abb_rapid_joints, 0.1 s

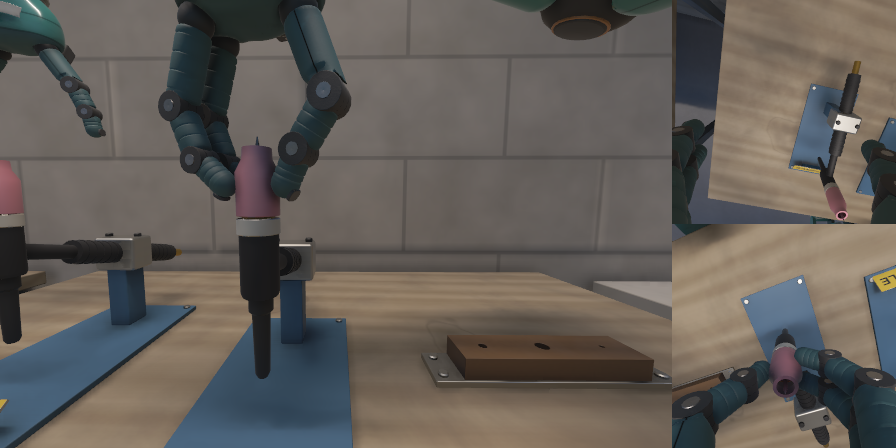R joints 124 41 -63 113 -72 100 -141, 360 8 178, 1 -1 -100, 44 90 -1, 19, tips 0 -19 146, 12 17 146, -12 17 146. L joints 127 70 -76 68 -77 109 -61, 582 314 257, 0 0 -100, 0 -100 0, 126, tips 0 75 145, 12 -74 147, -12 -74 147. Torso joints 392. Base. Camera 188 -14 162, 98 -15 -9, -15 -99 0
T_ROB_R: MoveAbsJ [123.7,40.9,-62.7,113.5,-72.4,99.8,-140.9], vmax, fine, tool0;
T_ROB_R: g_MoveTo 18.5;
T_ROB_R: Set_thumb [0.0,-18.7,145.6];
T_ROB_R: Set_index [11.5,16.7,145.9];
T_ROB_R: Set_middle [-11.5,17.2,146.5];
T_ROB_L: MoveAbsJ [127.3,70.3,-75.9,68.2,-76.6,108.6,-61.3], vmax, fine, tool0;
T_ROB_L: g_MoveTo 126.1;
T_ROB_L: Set_thumb [0.0,75.1,145.4];
T_ROB_L: Set_index [11.5,-74.1,146.5];
T_ROB_L: Set_middle [-11.5,-74.1,146.5];
Set_torso [391.9];
Set_base [0.0,0.0,0.0];

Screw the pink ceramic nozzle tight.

T_ROB_R: MoveAbsJ [126.2,41.9,-65.1,113.4,-70.8,97.4,-113.7], vmax, fine, tool0;
T_ROB_R: g_MoveTo 3.1;
T_ROB_R: Set_thumb [0.0,-4.7,140.6];
T_ROB_R: Set_index [11.5,9.7,143.9];
T_ROB_R: Set_middle [-11.5,7.1,143.5];
T_ROB_L: MoveAbsJ [127.6,70.4,-75.9,68.1,-76.7,108.8,-61.4], vmax, fine, tool0;
Set_torso [390.6];
Set_base [-0.2,-0.1,0.0];
